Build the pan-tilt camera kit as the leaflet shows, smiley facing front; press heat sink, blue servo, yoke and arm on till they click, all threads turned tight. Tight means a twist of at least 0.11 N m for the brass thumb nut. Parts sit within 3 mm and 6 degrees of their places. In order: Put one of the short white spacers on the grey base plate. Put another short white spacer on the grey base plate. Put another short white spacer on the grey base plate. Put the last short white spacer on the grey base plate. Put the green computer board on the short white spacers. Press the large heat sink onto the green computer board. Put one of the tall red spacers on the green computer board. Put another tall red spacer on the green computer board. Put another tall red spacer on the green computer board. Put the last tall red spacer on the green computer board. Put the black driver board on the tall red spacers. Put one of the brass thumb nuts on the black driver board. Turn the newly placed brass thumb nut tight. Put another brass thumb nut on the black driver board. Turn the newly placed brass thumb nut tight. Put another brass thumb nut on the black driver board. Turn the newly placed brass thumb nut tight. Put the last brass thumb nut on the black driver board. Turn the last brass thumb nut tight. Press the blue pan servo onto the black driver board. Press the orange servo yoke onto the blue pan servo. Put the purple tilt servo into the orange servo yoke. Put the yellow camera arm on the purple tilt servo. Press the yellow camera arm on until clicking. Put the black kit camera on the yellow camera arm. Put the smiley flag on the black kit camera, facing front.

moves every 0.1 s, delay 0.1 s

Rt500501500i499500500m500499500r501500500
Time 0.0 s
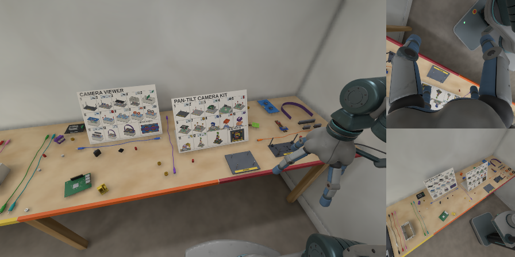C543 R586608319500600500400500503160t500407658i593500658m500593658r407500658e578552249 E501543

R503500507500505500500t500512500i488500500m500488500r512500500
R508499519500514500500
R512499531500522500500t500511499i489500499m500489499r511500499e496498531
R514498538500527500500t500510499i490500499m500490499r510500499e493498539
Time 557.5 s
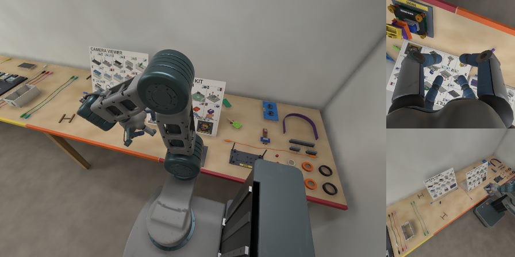C551 R448638369522587545421489560059t500461657i540500657m500539657r460500657e487548318 E426550

R485502503498473492500
R486501503498474493500
R491500502499484496500
R497500500500494499500
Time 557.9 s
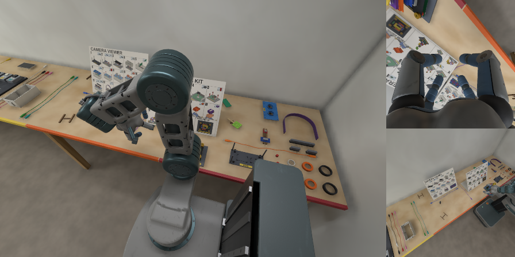C551 R442639370515586549405499530059t500461657i540500657m500539657r460500657e487548318 E426550

hold
hold
hold
Rt500517500i493500500m500518501r507500500
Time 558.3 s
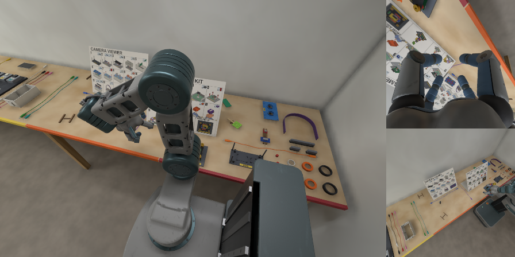C551 R441639370513586549403500525059t500461657i540500657m500539657r460500657e487548318 E426550

Rm500520502
Rt500516500i494500500m500520501
Rm500518499
hold
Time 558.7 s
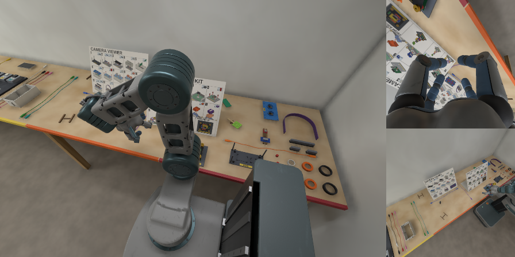C551 R441639370513586549403500525060t500477658i534500657m500556659r466500657e487548318 E426550

hold
hold
hold
hold
B497500500
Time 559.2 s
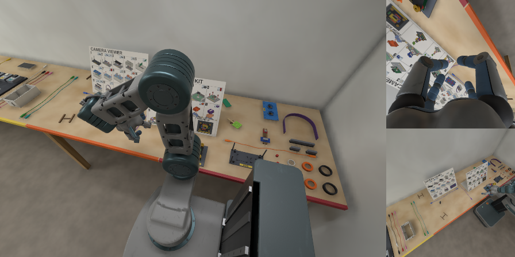C551 R441639370513586549403500525069t500480658i533500657m500568657r467500657e487548318 E426550

B488500500
B476500500
R502499500 B463500501
B453500501
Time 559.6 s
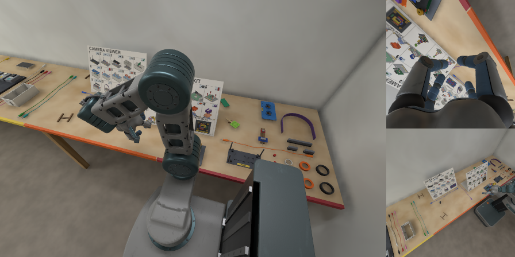C551 R441639370513586549403500525069t500480658i533500657m500568657r467500657e490548317 E426550

B445500501
B440500501
B438500501
B439500501
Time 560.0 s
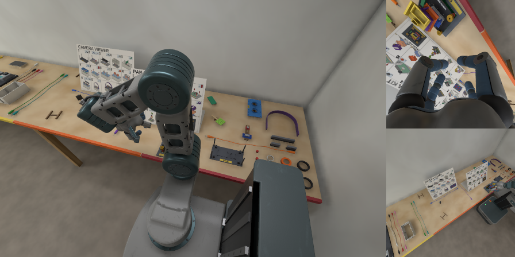C551 R441639370513586549403500525069t500480658i533500657m500568657r467500657e491548317 E426550

B442500501
B448500501
B456500501
B467500501
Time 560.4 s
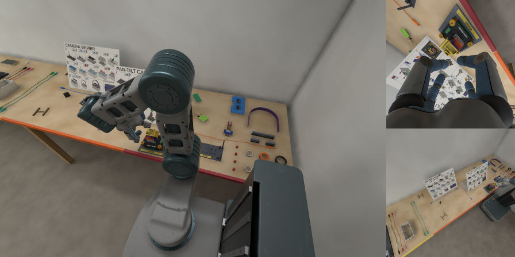C550 R441639370513586550403500525069t500480658i533500657m500568657r467500657e489548318 E426550

B479500501
B491500500
hold
hold
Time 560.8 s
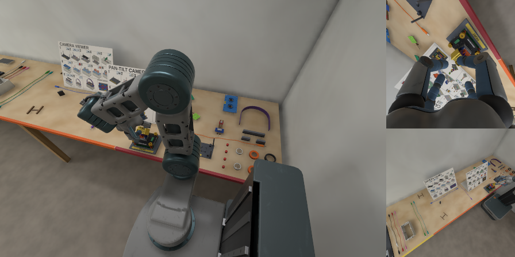C550 R441639370512586550403500525069t500480658i533500657m500568657r467500657e487548318 E426550

hold
hold
R500509500
R500518500
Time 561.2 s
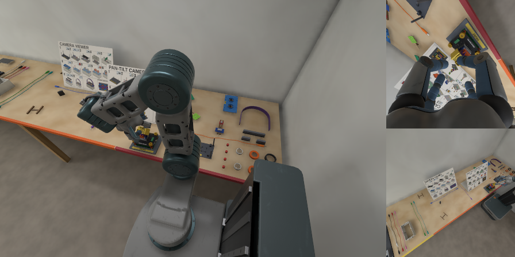C551 R441639370513586549403500525069t500480658i533500657m500568657r467500657e487548318 E426550

R501521501
R501518500
R501510500
hold
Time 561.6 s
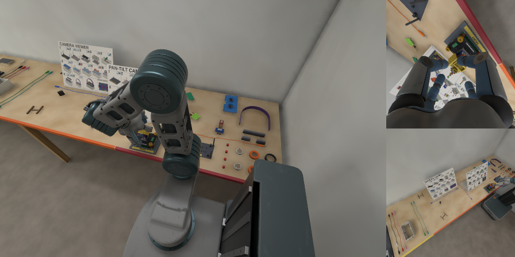C551 R441647371513586550403500525069t500480658i533500657m500568657r467500657e483548319 E426550

R500500500
hold
R500500499500501500500
hold
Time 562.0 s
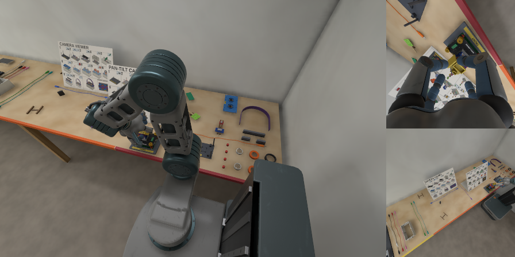C551 R441647371513586549403500525069t500480658i533500657m500568657r467500657e483548319 E426550

R499500500
hold
hold
hold
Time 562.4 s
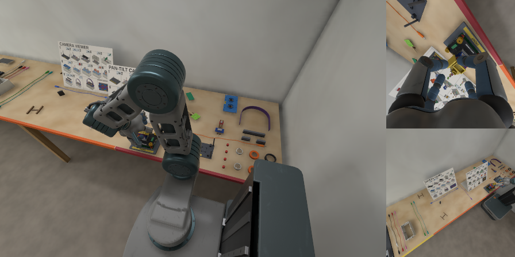C551 R441648370513586549403500526069t500480658i533500657m500568657r467500657e482548319 E426550

R501507504
R501514508
R501518510501500500500
R501518510
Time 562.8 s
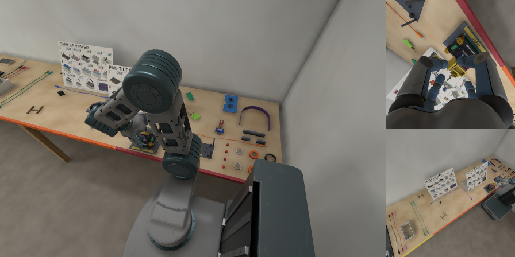C551 R442652373513586550403500526069t500480658i533500657m500568657r467500657e479549320 E426550

R502517510e490505504
R503517510e492508504
R503514508e492505505
R502511506e492502505
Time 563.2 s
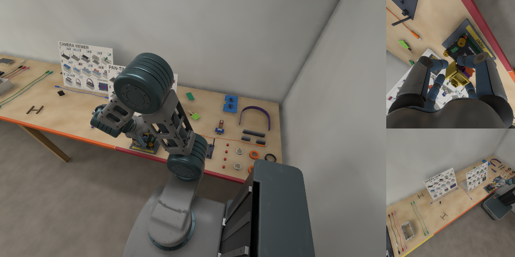C550 R443659377514586550403500526069t500480658i533500657m500568657r467500657e473551322 E426550

R500506504e496501503
Re499500501
hold
R499500500
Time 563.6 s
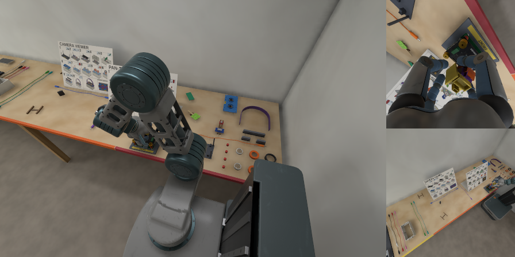C551 R443661378513585550403500526069t500480658i533500657m500568657r467500657e473552323 E426550

hold
Ri494500501r506500501
hold
Ri494500501r506500501
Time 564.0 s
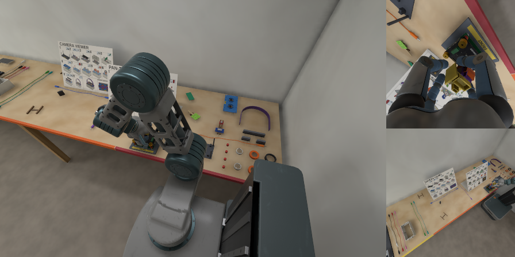C551 R443661378513586550403500526069t500480658i529500658m500568657r471500658e473552323 E426550

Ri494500501r506500501
Ri493500500r507500500
Ri492500499r508500499
Ri491500498r508500498
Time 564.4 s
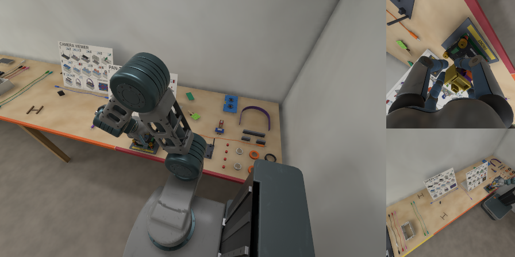C551 R443661378513586550403500526069t500480658i524500659m500568657r476500659e473552323 E426550

Ri490500497r511500497
Ri489500496r512500496
Ri487500495r513500495
Ri486500494r514500494
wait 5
R500500500497500501500
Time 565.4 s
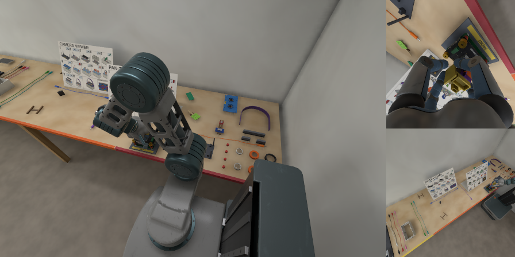C551 R443661378513586550403500526069t500480658i523500659m500568657r477500660e473552323 E426550

R500499501494500502500
R500499502491500502500
R500499502488500503500
R500499502486500504500
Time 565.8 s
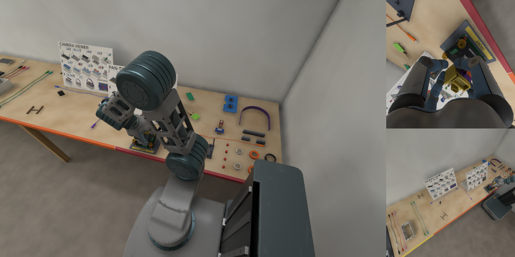C551 R443661378511590542403500526069t500480658i523500659m500568657r477500660e475551324 E426550

R500499503485500504500
R500499503485500504500
R500499503485500504500
R500499503486499504500
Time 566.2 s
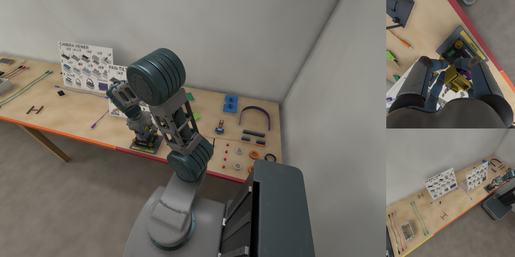C551 R443660379505598519403500526069t500480658i523500659m500568657r477500660e481551329 E426550

R499499503487499504500
R499499502489500503500
R499500502492500502500
R499500501496500502500
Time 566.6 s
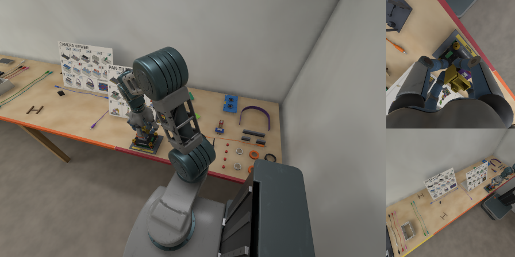C551 R443660379501600503403500525069t500480658i523500659m500568657r477500660e481553334 E426550

hold
hold
hold
Rt500506500i495500498m500495500r505500498
hold
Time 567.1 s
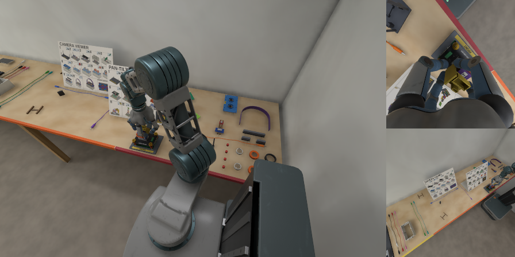C551 R443660379500600502403499525069t500480658i523500659m500568657r477500660e482553334 E426550

Rt500506500i495500498m500495500
Rt500506500m500495500
Rt500506500m500495500
Rt500506500m500495500
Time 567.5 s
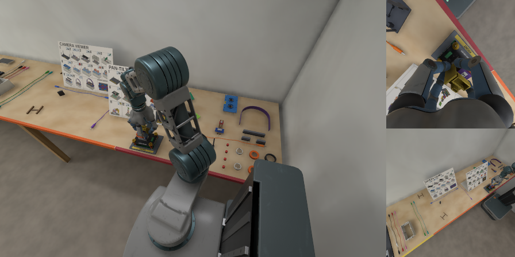C551 R443660379500600502403499525055t500488658i524500660m500562657r477500660e482553334 E426550

Rt500501499m500495500
Rm500495500
Rm500499500
Rt500516492i476500488m500480497r524500487
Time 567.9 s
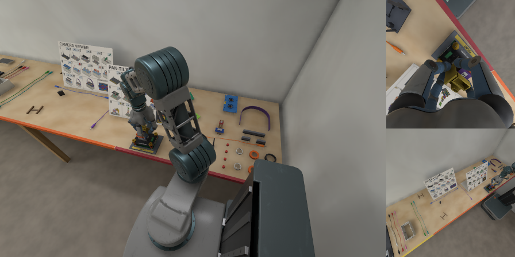C551 R443660379500600502403499525051t500488658i524500660m500558657r477500660e482553334 E426550

Rt500528482i459500473m500459489r541500472
Rt500535474i448500457m500444478r552500457
hold
R499501500m500447478
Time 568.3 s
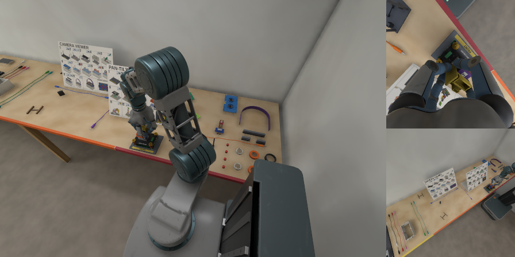C550 R443660379500600502403499525044t500492657i522500659m500555657r479500659e482553334 E426550

Rt500532475
hold
hold
R500500500500500500500
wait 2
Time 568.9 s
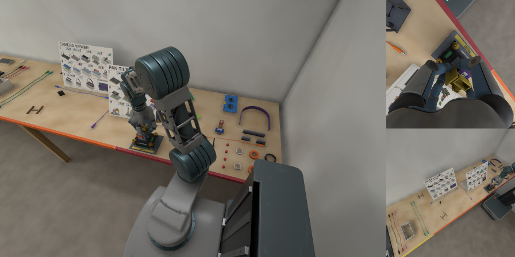C551 R443660379499600502403499525043t500492657i522500659m500554657r479500659e482553334 E426550

hold
Rt500532476i449499457m500450479
Rt500523485i460499474m500463489r539499474
R499502500t500507496i487500494m500489498r513500494
R499503500500500498500t500499500i501500500m500501500r499500500
Rt500497500i503500500m500503500r497500500
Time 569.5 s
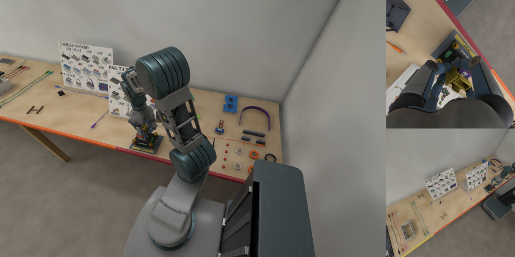C550 R443659380499600502403498525044t500491657i523500659m500554657r478500659e482553334 E426550

Rt500494499i505500499m500505500r494500499
Rt500475499i517500498m500518501r482500498
Rt500461498i527500498m500533499r473500498
Rt500462501i534500499m500534500r466500499
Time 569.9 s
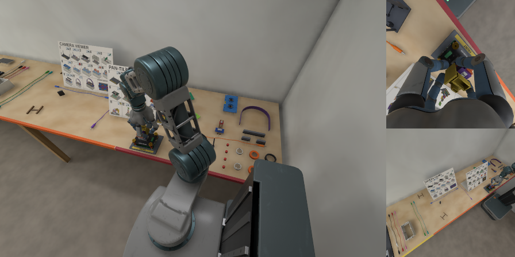C551 R443660379500600502403500525071t500474657i534500658m500565658r467500658e481553334 E426550

Rt500468500i527500499r472500499
Rm500510500r483500500
Rm500499500
Rt500497500i503500500m500494500
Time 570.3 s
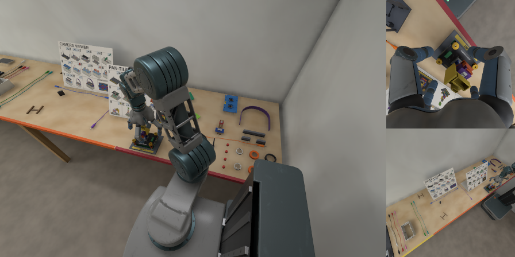C551 R443660379500600502403500525139t500435657i564500657m500593657r436500658e481553334 E426550

Rm500492500
Rm500491500
Rm500491500
Rm500491500
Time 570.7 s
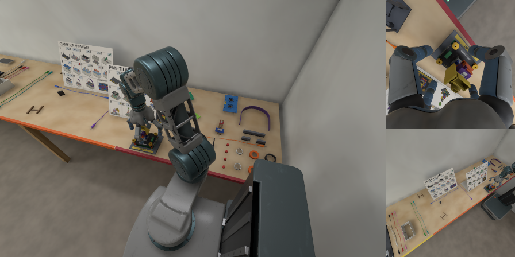C551 R443660379500600502403500525129t500435657i566500657m500582658r435500658e481553334 E426550

Rm500491500
Rm500490500
Rm500490500
Rm500491500
